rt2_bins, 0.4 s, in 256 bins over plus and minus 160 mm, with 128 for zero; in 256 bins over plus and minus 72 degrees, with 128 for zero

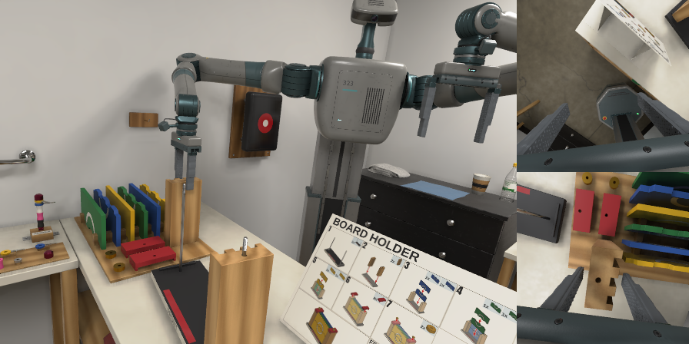R 293 -585 229, -1 0 -100, -74 -68 1, 72. L 505 134 495, 0 0 -100, 0 -100 0, 128. Base. Camera 1325 -298 551, -97 -4 -24, -6 99 10

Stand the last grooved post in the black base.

0 128 128 109 128 128 128 112 128 128 128 128 128 128 0 128 128 128
